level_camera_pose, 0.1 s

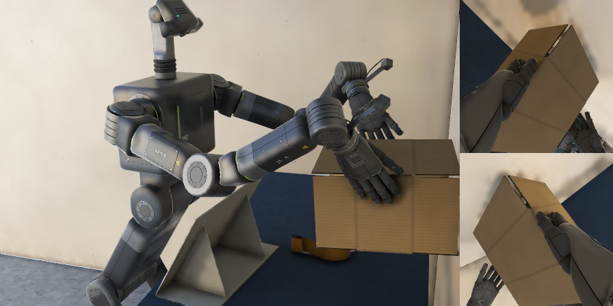R 293 361 1117, 33 16 93, 44 85 -30, 32, tips 56 104 75, 28 144 94, 4 156 98, -18 146 96, -40 120 89. L 352 362 1311, -22 15 -96, -53 -85 -1, 31, tips 55 -104 74, 28 -145 93, 4 -155 100, -18 -144 98, -39 -120 88. Base. Camera 1592, -1 30 95, 100 4 0
R573590529533516593544585470032t500500500i500500500m500500500r500500500l500500500 L588591578478515404447415499031t500500500i500500500m500500500r500500500l500500500 B500500500

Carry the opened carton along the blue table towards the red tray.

R570580533532513594545585473017t501500500i499499503m501493508r500498502l499502497 L584580579476513404447415501027t499500500i499501502m500507507r500501501l499498497
